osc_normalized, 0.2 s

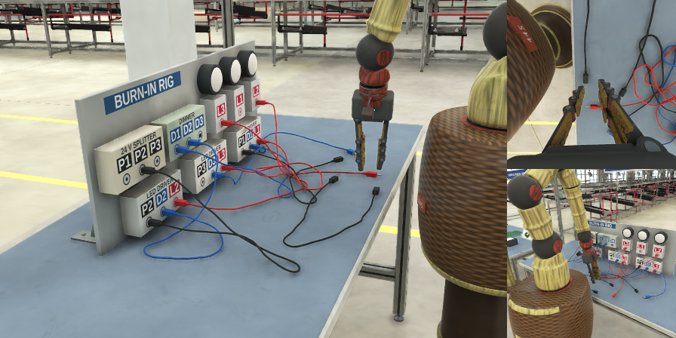R 290 -136 91, -4 -20 -98, 96 -29 2, 30. Camera 572 1162 558, 1 -94 -35, -100 1 -4

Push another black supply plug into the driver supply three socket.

[-0.075, -0.039, -0.072, -0.004, 0.004, -0.067, 0.55]
